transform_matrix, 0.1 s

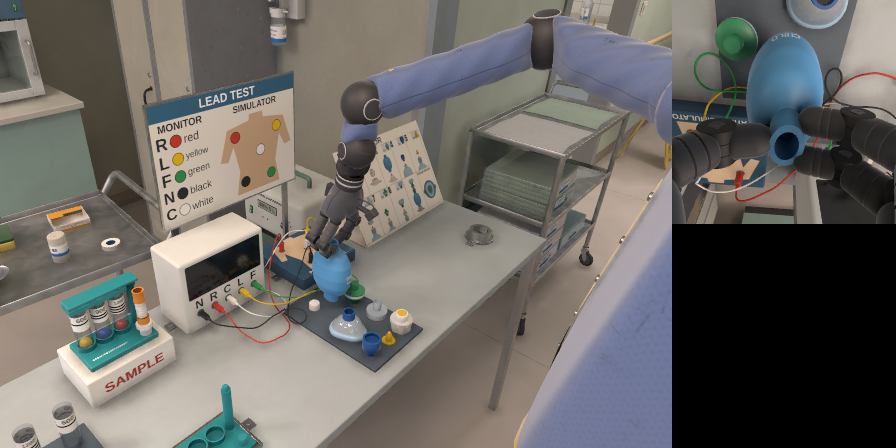R 776 -142 196, 22 3 -97, -12 99 1, 14, tips 0 -19 158, 15 19 160, -15 17 160. Base. Camera 31 584 862, 61 -61 -50, -69 -72 2
matrix: -0.967 -0.122 0.221 0.776 -0.118 0.992 0.033 -0.142 -0.224 0.006 -0.975 0.196; gripper: 0.014; thumb: 0.000 -0.019 0.158; index: 0.015 0.019 0.160; middle: -0.015 0.017 0.160
base: 0.000 0.000 0.000

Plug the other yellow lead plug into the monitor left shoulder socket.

matrix: -0.968 -0.123 0.220 0.776 -0.118 0.992 0.038 -0.143 -0.223 0.010 -0.975 0.196; gripper: 0.000; thumb: 0.000 -0.007 0.152; index: 0.015 0.003 0.150; middle: -0.015 0.007 0.155
